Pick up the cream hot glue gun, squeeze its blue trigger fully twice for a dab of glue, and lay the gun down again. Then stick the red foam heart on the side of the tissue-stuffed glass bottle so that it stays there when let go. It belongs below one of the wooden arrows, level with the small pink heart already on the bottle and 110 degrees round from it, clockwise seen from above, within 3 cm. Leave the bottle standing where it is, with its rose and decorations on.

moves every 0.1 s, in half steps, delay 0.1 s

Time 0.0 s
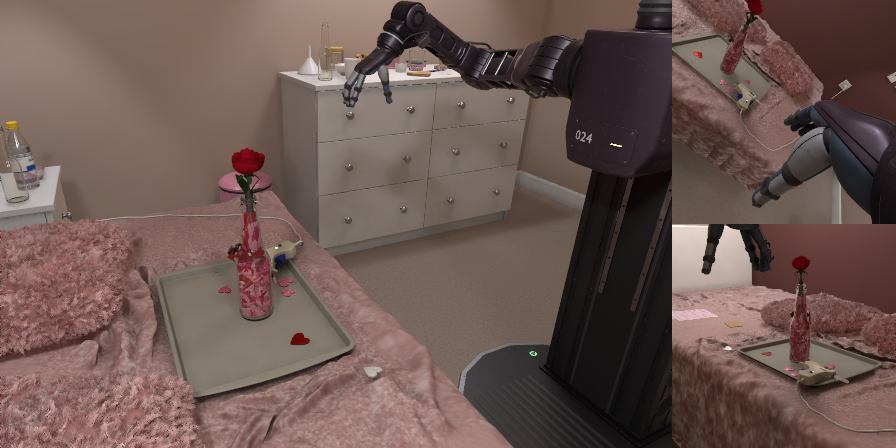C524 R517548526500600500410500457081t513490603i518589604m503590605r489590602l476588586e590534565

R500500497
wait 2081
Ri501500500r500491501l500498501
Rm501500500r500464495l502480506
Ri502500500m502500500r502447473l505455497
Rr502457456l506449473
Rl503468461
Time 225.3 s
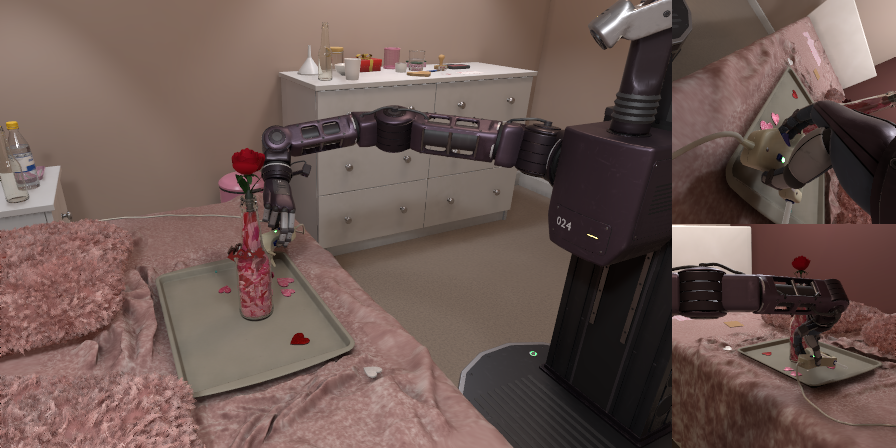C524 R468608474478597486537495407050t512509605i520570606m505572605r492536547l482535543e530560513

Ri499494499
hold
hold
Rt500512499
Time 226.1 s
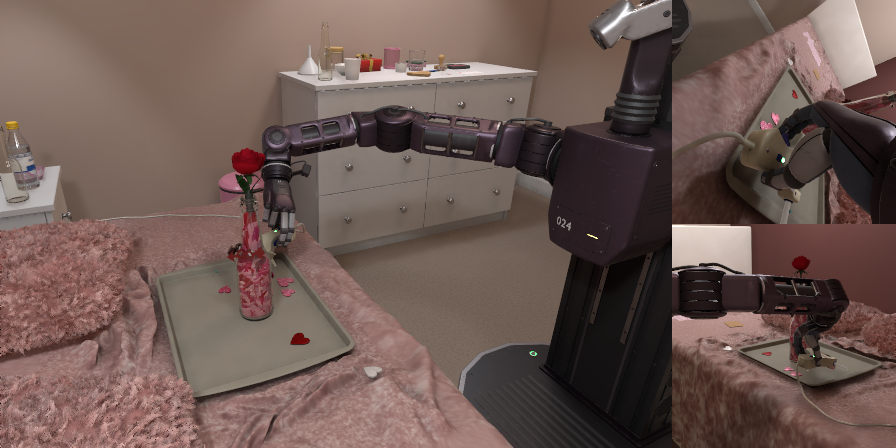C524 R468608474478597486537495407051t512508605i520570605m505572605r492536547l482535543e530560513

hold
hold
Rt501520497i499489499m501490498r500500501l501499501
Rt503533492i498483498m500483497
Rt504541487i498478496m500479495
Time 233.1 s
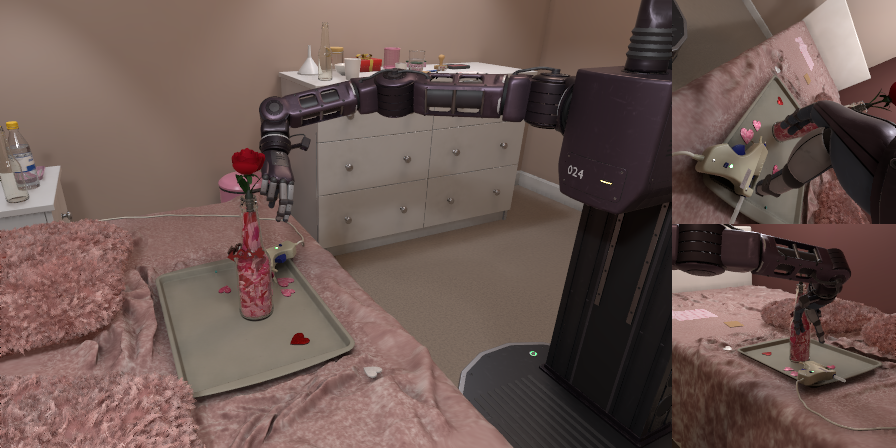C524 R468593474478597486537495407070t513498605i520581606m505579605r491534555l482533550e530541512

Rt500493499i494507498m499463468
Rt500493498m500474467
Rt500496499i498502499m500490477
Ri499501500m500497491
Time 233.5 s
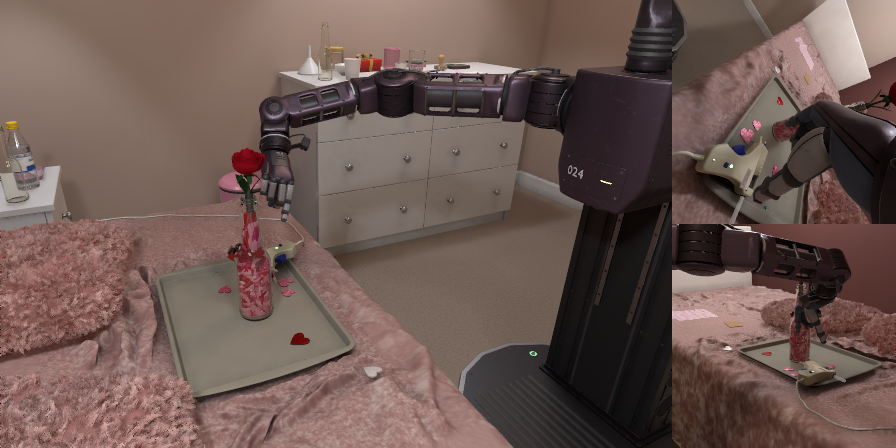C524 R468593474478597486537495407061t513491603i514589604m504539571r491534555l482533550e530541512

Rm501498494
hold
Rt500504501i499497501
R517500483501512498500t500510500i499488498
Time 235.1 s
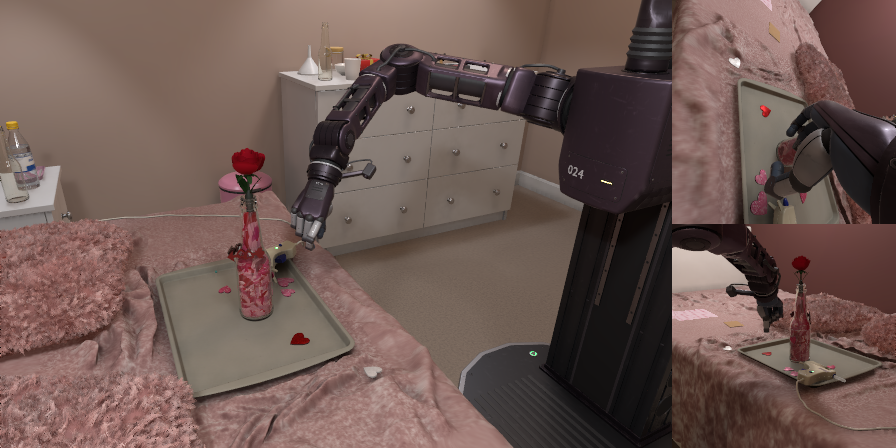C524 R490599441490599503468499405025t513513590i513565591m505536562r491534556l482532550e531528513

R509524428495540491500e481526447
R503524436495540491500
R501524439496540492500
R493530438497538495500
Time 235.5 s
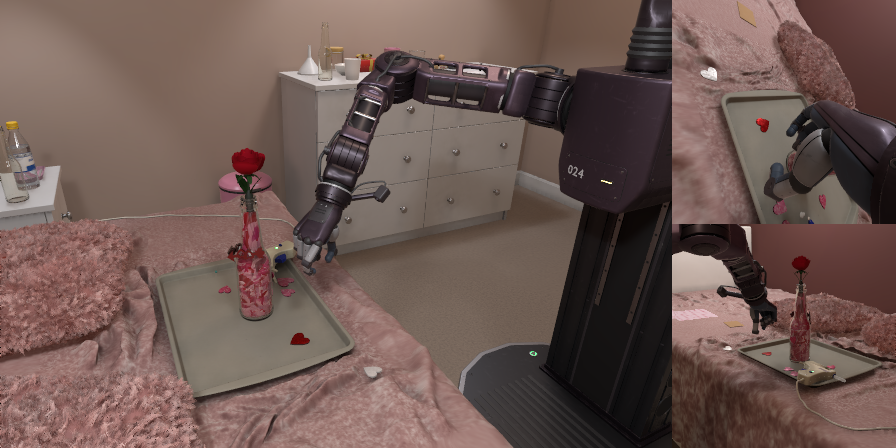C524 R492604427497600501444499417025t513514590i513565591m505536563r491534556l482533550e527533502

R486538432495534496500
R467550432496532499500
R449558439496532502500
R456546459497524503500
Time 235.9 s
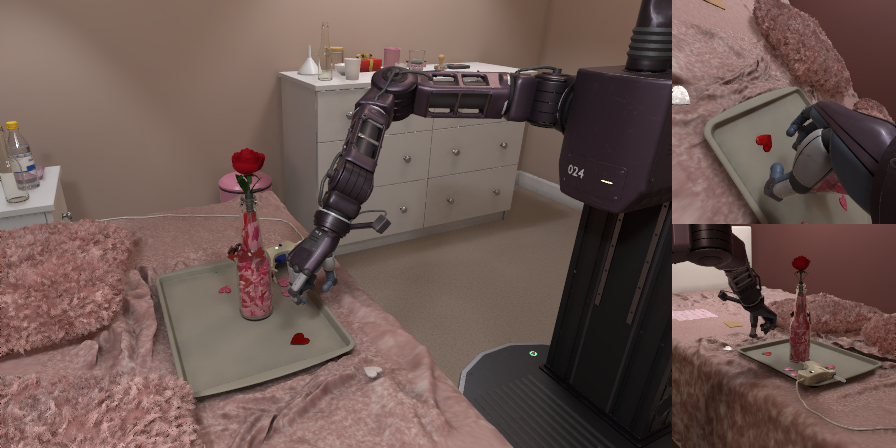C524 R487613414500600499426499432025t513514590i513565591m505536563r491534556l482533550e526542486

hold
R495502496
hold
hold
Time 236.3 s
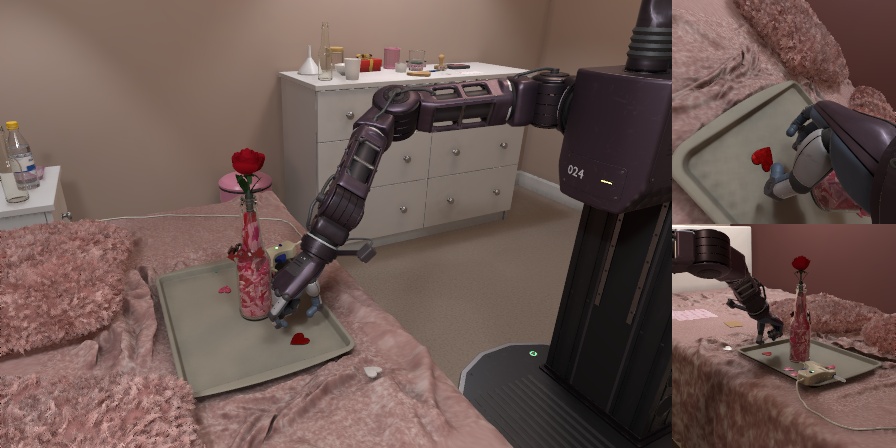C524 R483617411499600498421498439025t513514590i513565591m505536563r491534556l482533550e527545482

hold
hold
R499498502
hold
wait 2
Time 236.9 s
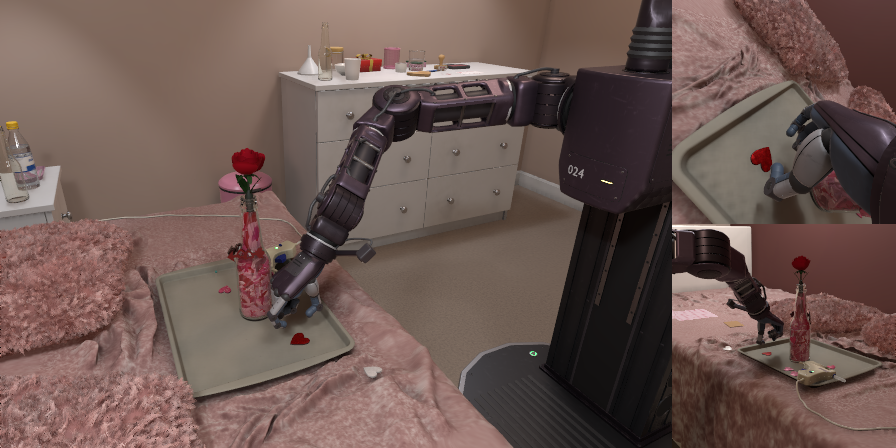C524 R482617411499600498421498438025t513514590i513565591m505536563r491534556l482533550e527545482

R501518498
R503536497500498500500e503520487
R503540497e502520481
R501530498502498501500e503516487
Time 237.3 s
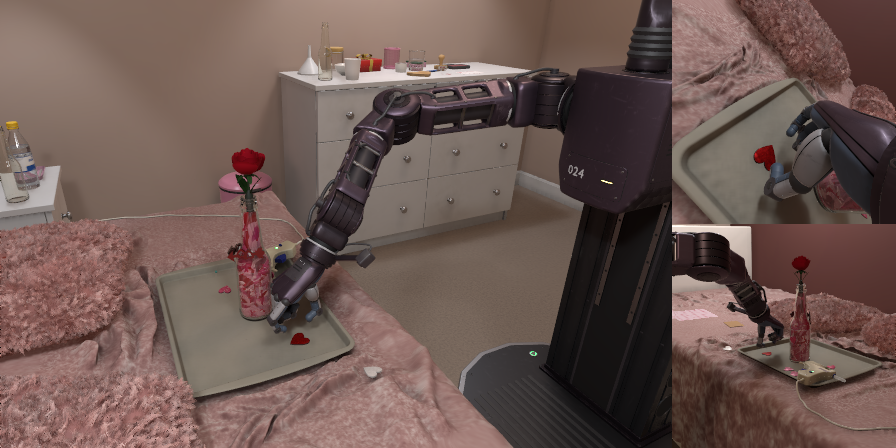C524 R482622410499600498422498438025t513514590i513565591m505536563r491534556l482533550e527548480

R503518500
R503512500
R501508498
R501508498
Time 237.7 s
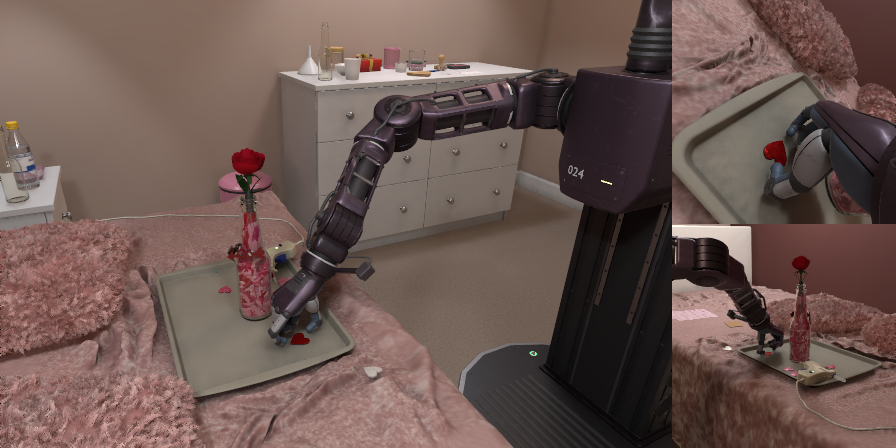C524 R482626410498600499422498437025t513514590i513565591m505536563r491534556l482533550e527550479

hold
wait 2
R503504500
R503506500t501500500i500501500
hold
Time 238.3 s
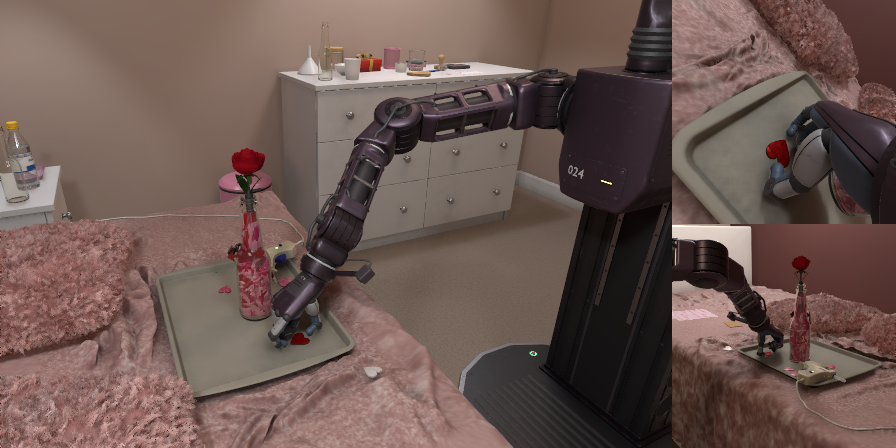C524 R482627410498600499422498437025t513514590i513565591m505536563r491534556l482533550e528551478

hold
Rt501504501i500495501
hold
hold
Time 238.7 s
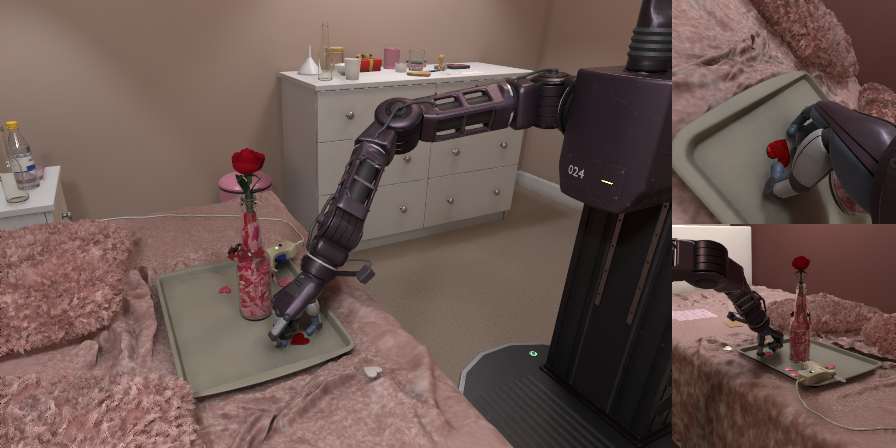C524 R482627410498600499422498437021t513516590i514562591m505536563r491534556l482533550e528551478

Ri501495500
hold
Rt500502500
Rt501503500
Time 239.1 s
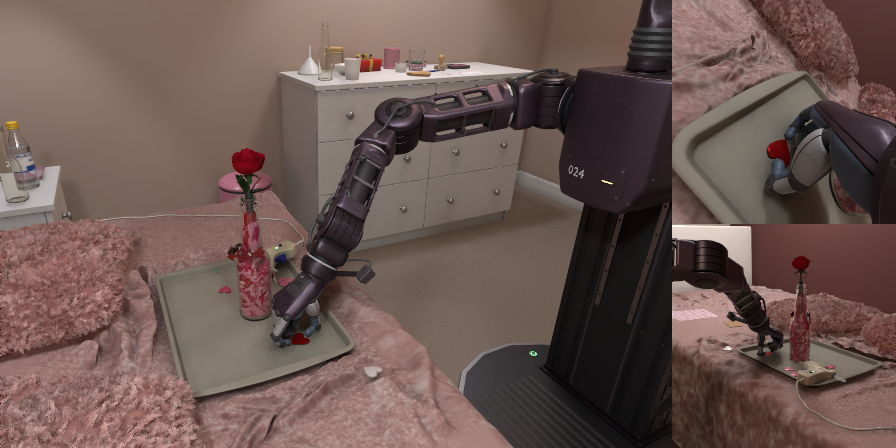C524 R482627410498600499422498437017t513518590i514558591m505536563r491534556l482533550e528551478

Rt501504500i500500501
Ri500496499r500500499l500500499
Rm500500498r500500498
Rt501503499i501495499l501500498
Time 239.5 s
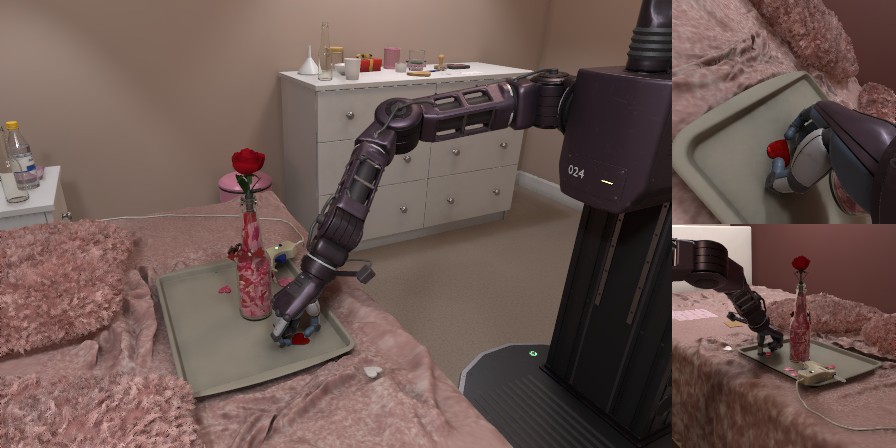C524 R482627410498600499422498437016t514519590i514558591m505536562r491534555l482533550e528551478

Rm500500498r500500498
Rt500503499m500500498r500500498l500501498
hold
Rm500500498
Rr500500499
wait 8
R502504501489500514500l501500499
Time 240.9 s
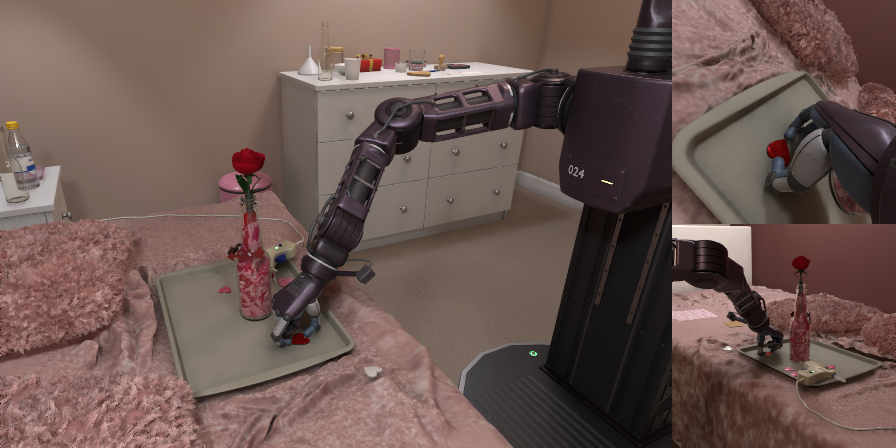C524 R482627410498600499422498438015t514519590i515558591m505536558r492534552l482534547e528551478

R504502501479500526500
R504502501480500525500t499503499i500494498r500501499
Rt499503500i501493497m500500499
Rt500500502i499502501m500500504r500500504l500499504
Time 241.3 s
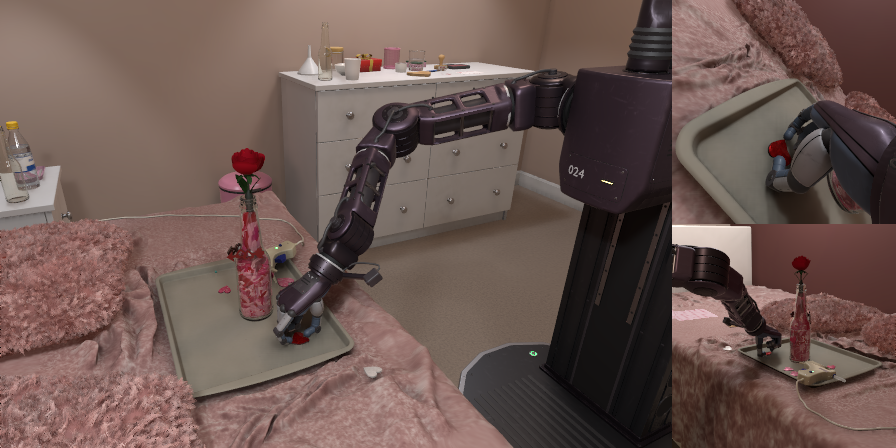C524 R482626410485598488423481439011t514522589i515554590m505536558r492534551l482534546e528556485

Rt501500502i499504502
Rr500499503l500499502
Rt501499502r500500501l500500501
Rt501499502
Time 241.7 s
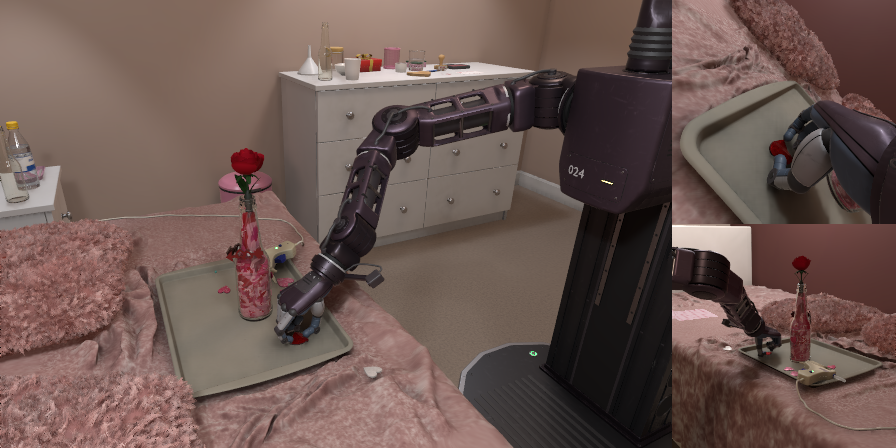C524 R482626410485598488423481439011t514523589i514557592m505536562r492534555l482533550e528556485

R501500498
Rt501498502
hold
hold
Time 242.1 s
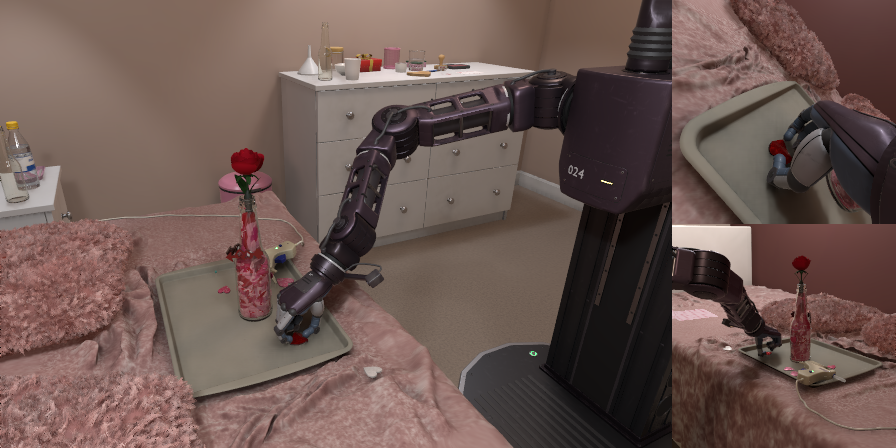C524 R482626410485598488423481439011t514523590i514557592m505536562r492534556l482533550e528556486

Rt501497502
Rt500491502i499506500
Rt499490501
R503502500t499489501
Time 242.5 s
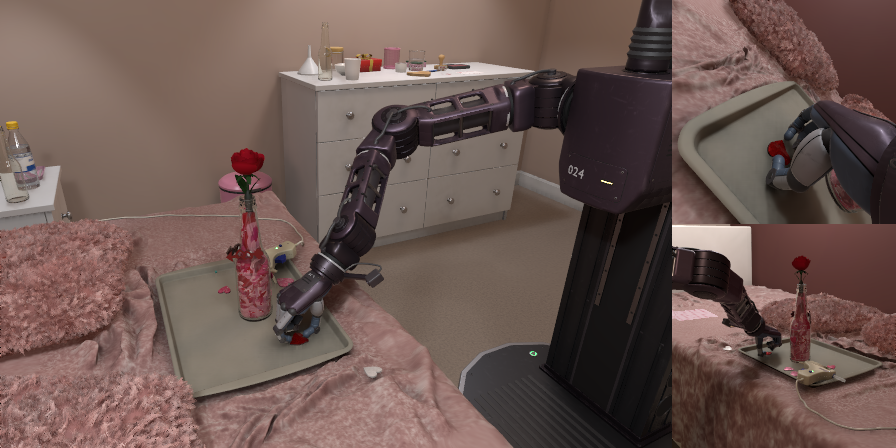C524 R482626410485598488423481439018t514519591i514561592m505536562r492534556l482533550e528555486

hold
R502502501t500493501
hold
Rt500496501
Rt500497500
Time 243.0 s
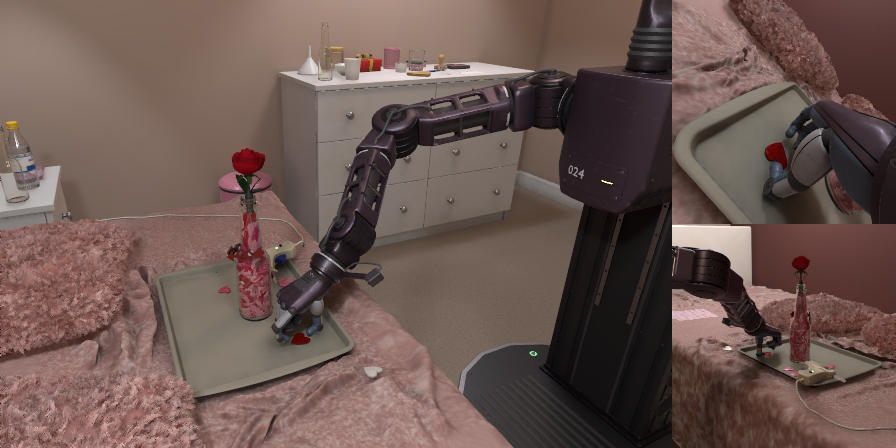C524 R482625410485598488423481439024t514513591i513563592m505536562r492534556l482533550e528555486

Rt500498500
Rt500499500
R503508500505500494500t501500500
R503512500510500488500
R503514500515498481500t501500500
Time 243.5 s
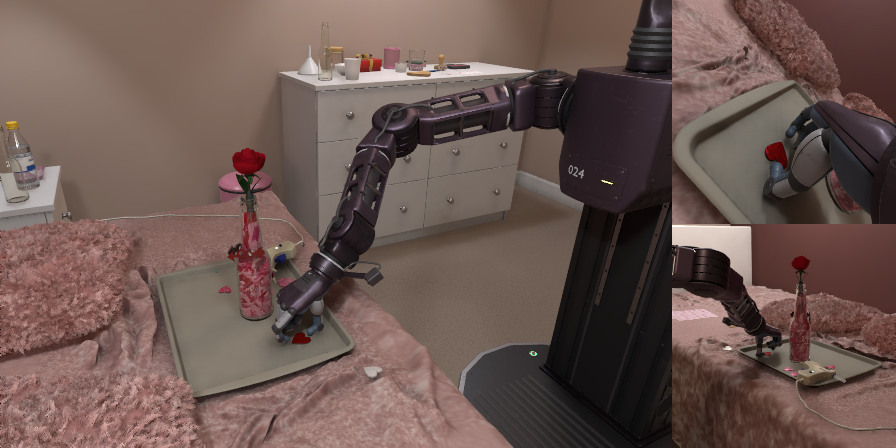C524 R482626410489599491423486438023t513514590i513563592m505536562r492534556l482533550e527553483

R503516500515498481500t501500501
R503514500511500486500
R503510500t501500501
Rt501499501
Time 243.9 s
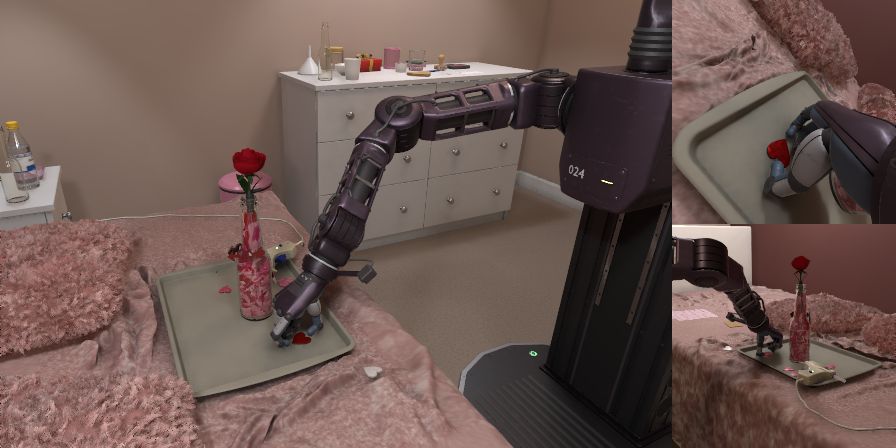C524 R483627410498600498422498438022t513515590i514563591m505536562r492534556l482533550e527550478

Rt500501501i500497500l500500499
Rt500504500i501495499m500500498r500500498l500500498
Rt500508499i501492498m500500497l501500498
Rt501511498i502490497r500500497l501500498
Rt501507499i501494498m500500497l501501498
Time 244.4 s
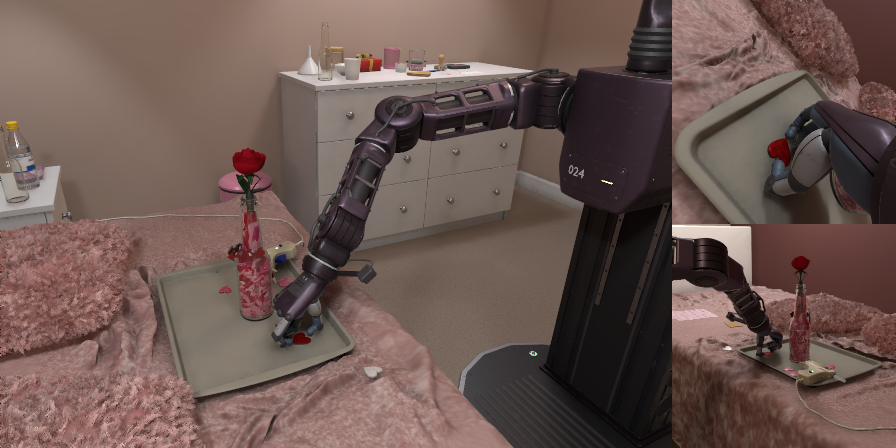C524 R483627410499600498422498438016t513519589i514558590m506536560r492534554l482533548e527550478

Ri501494499r500500498
Rt501506499i501493498m500500497r500500498l500500498
Rt501508499i501492498r500500498l500500498
Rt501508498i501491497m500500497r500500498
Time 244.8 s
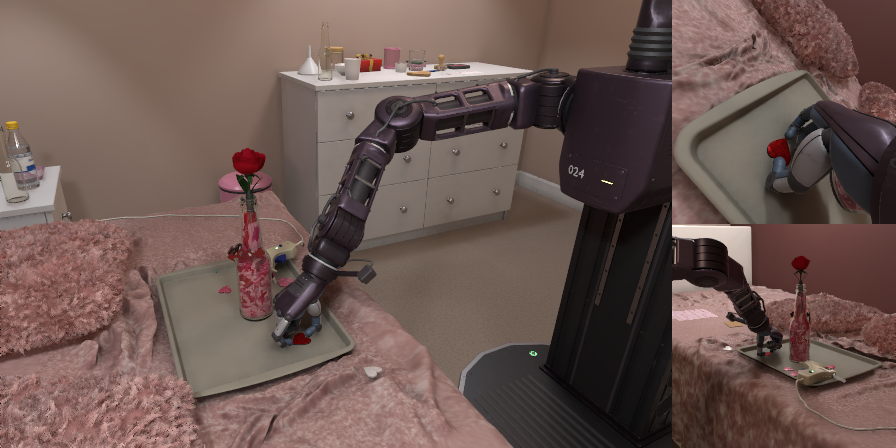C524 R483627410498600498422498438016t514520590i514559590m506537557r492534551l482533546e527550478

hold
Rt501510497i502489496r500501498l500501498
Rm500501499
hold
Rm500501499r500501499l500501499
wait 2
R503508503495498509500m500500499r499501499
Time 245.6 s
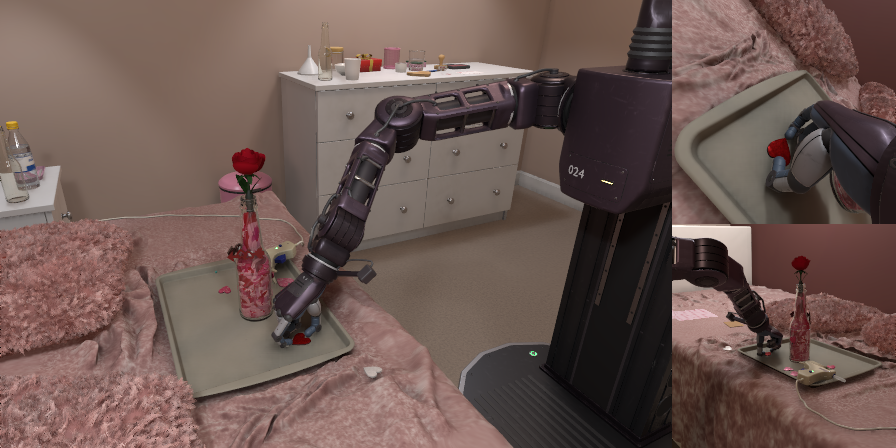C524 R483627410498600498422498438016t514520590i514559591m506538553r492535548l482535543e527550478

R506506502484498523500
R506504502482500522500
R503504500487500513500t501508499
hold
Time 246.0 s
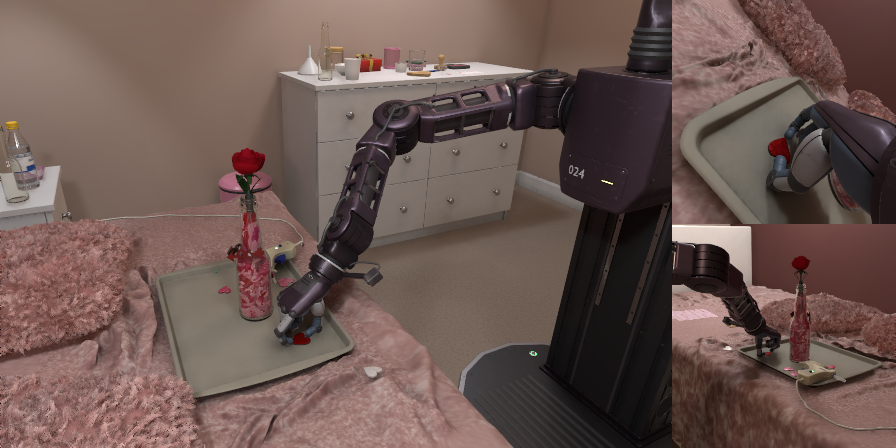C524 R483626411488599490423484438015t514521589i514560592m506538552r491536547l482535543e527554485

hold
hold
R503506500495500506500
R504504501491500511500
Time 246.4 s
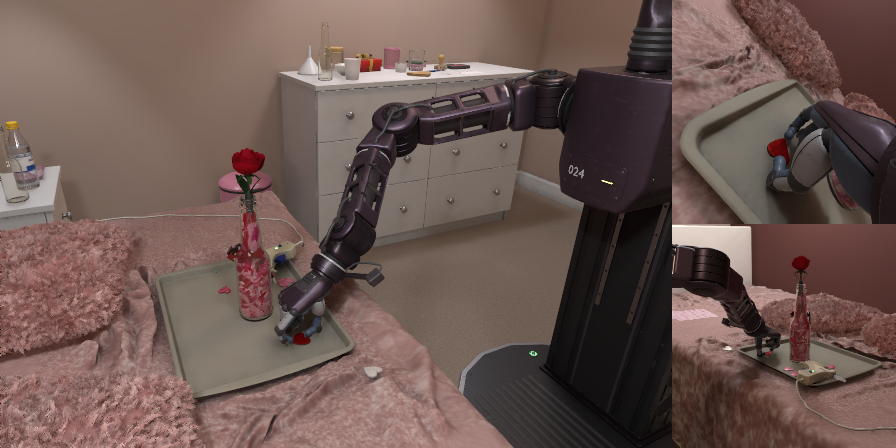C524 R483626410486598489423482438015t514521589i514559592m506538552r491536547l482535543e528555486

R503504503492500509500
hold
Rt500507498i502491497
Rt499504499i500496500m500500501
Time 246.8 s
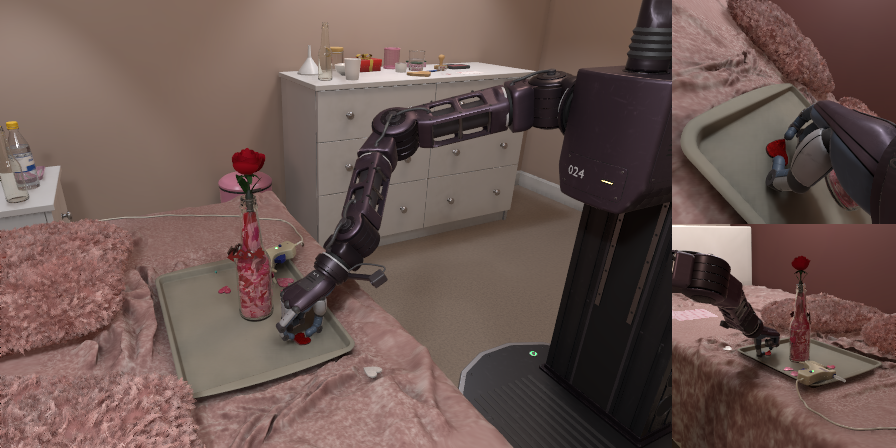C524 R483625411481597484424476440014t514521590i515556589m506538552r491536547l482535543e528558488

Rt500503499i499500502m500499503r500499502l500499502
Rt500503500i499500502m500499504r500499503
Rt501503500l501499503
Rt501504500i501497500m500500502
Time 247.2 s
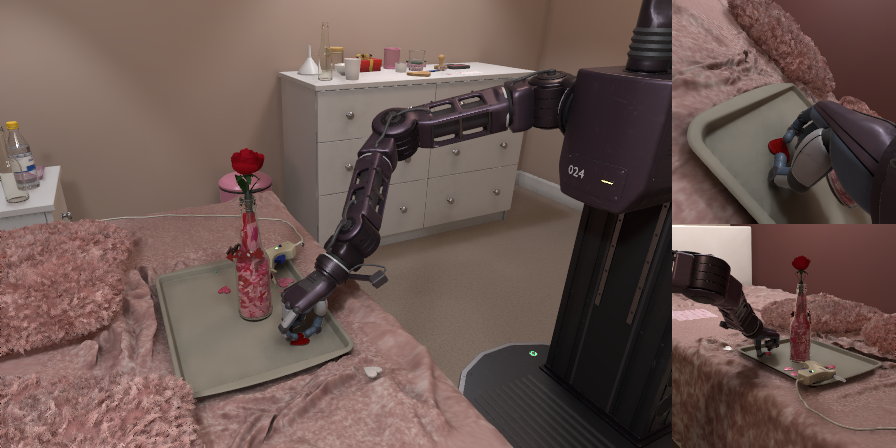C524 R483626411482597485424476439007t514525589i515552590m506537556r491535549l482534545e528558488

Rt500500501i499502501m500500505r500499503l500499503
Rm500500505
Rt500499501m500500505r500500502
R501502498t500499502i500501501m500500502r500500502l500500501
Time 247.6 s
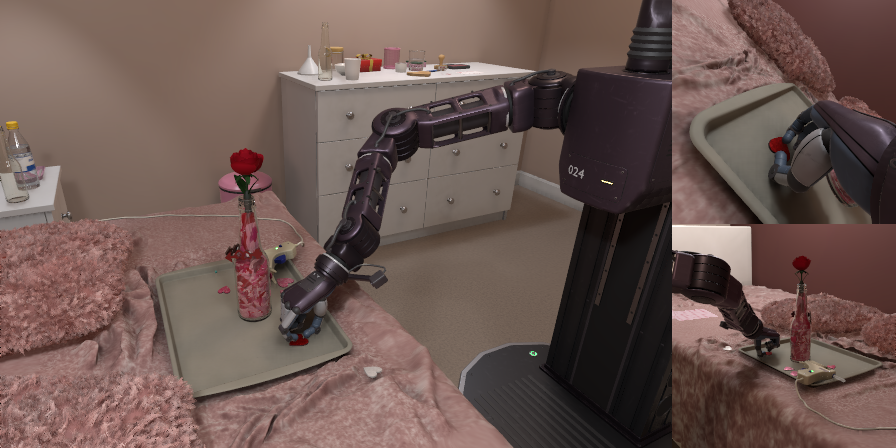C524 R483626411482597485424476439006t514526590i515553591m506536561r491534553l481533548e528558488

R501500498l501500501
Rr500500502l501500501
Rl501500501
R501500498t500498501r500500501l500500501
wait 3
Rt501498501
hold
R500500500
R500498497
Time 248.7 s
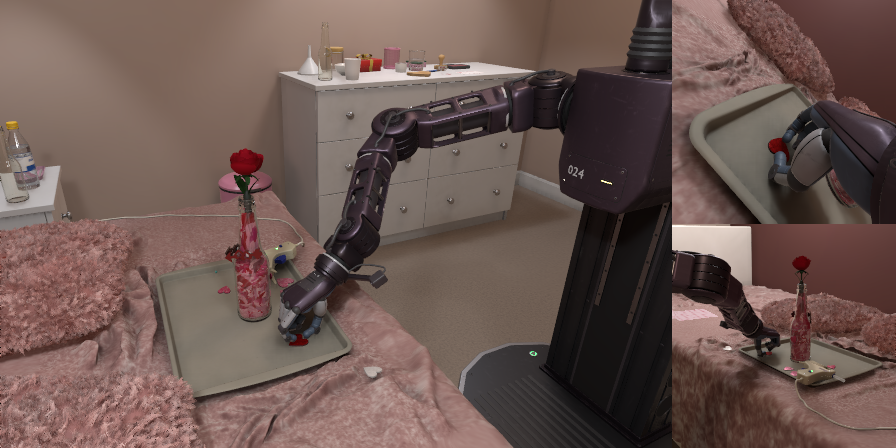C524 R483626410482597485424476439007t515526591i515554592m506536562r491534555l482533550e528557488

Rt500498501
R498496496
R498494496
R497494497t500499500
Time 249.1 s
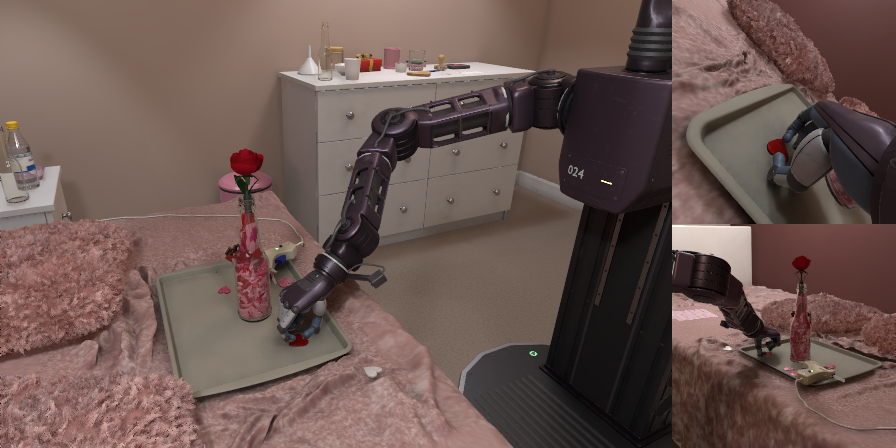C524 R482625410482597485424476439009t515524592i515554592m506536562r491534555l482533550e528557488

R497492497
R498492496t500501499
R498494496t499502499
Rt499503498
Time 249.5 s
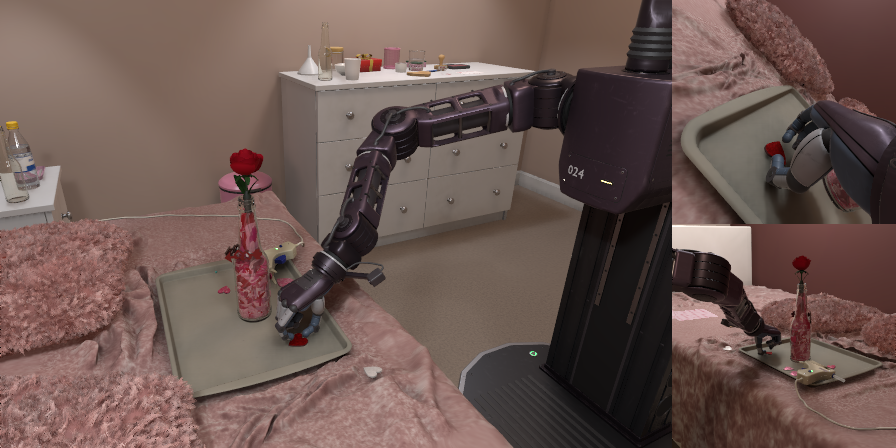C524 R482624410482597485424476439010t515522592i515554592m506536562r491534555l482533550e528556487

Rt500504498
hold
Rt500504499
Rt500504499
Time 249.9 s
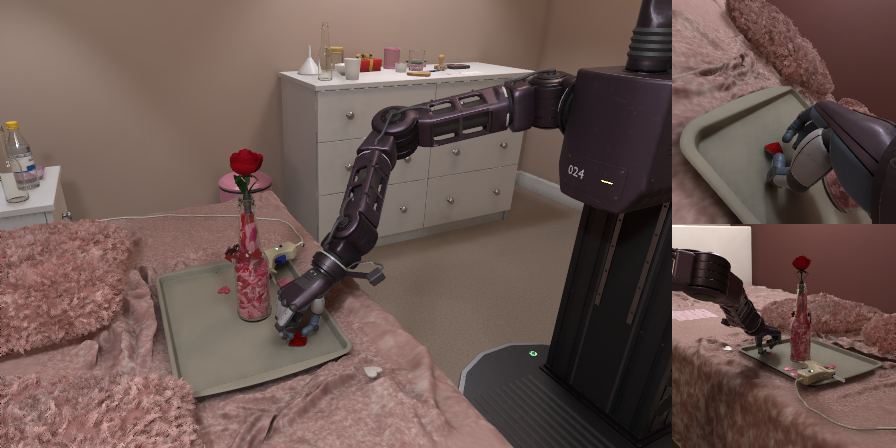C524 R482624410482597485424476439008t515525590i515554592m506536562r491534555l482533550e528556487

R500498497t499504499
R498498496
R498496496
R498496496t500498502
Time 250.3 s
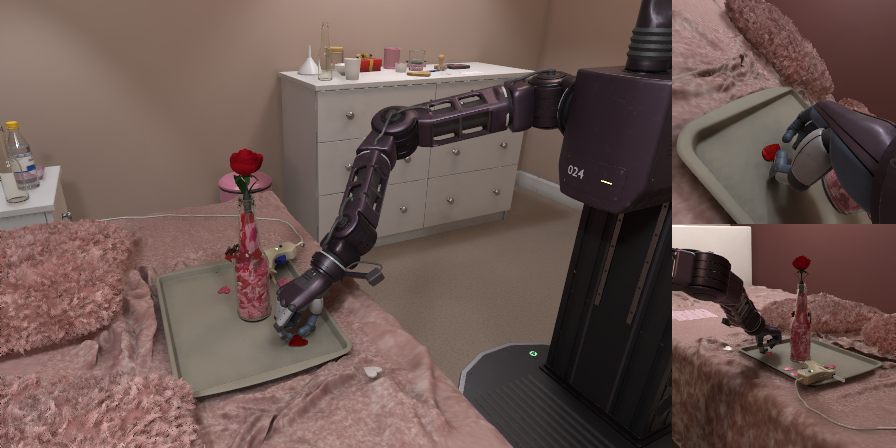C524 R481624409482597485424476439005t514528589i515554592m506536562r491534555l482533550e528556487

R497498497
R497500497
hold
hold
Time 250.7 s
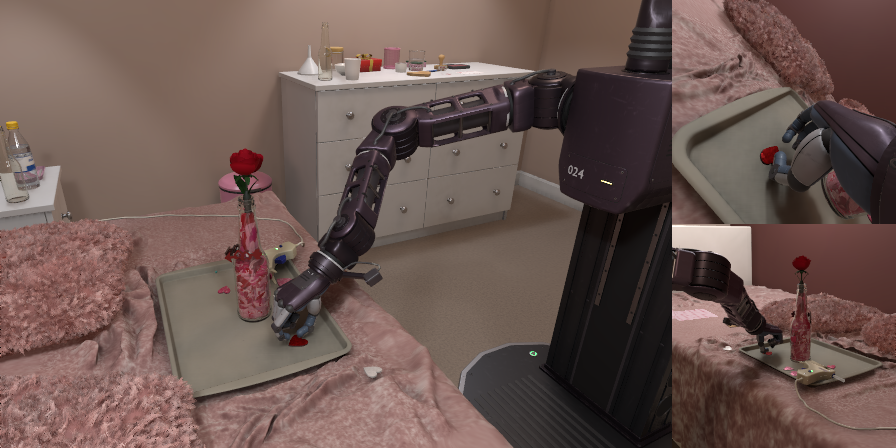C524 R481624409482597485424476439007t514526591i515554592m506536562r491534555l482533550e528556486

R503500500505500494500t500497500i499502500
R504500501511500486500t499488501i498511500
R504500501514500483500
R504498501515500484500t499491501i499508499
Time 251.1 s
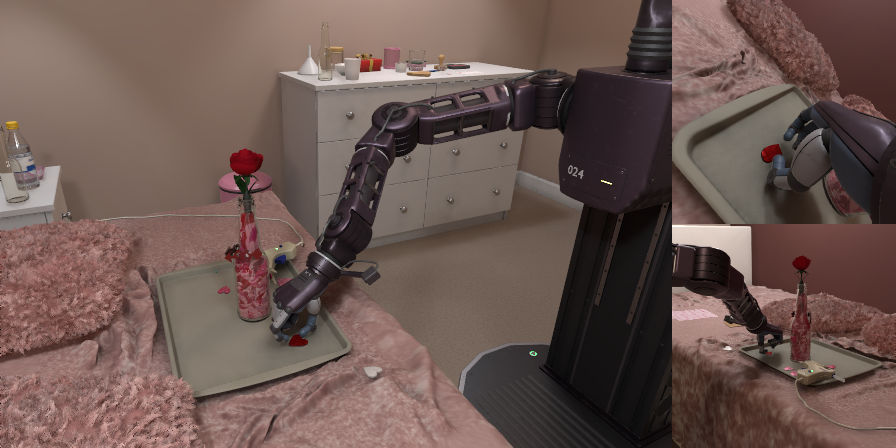C524 R481624409489599490423485438020t513517592i513562592m506536562r491534555l482533550e527552483

R503500503515500484500t500496499
R503498500513500484500
R503500500509500489500
hold
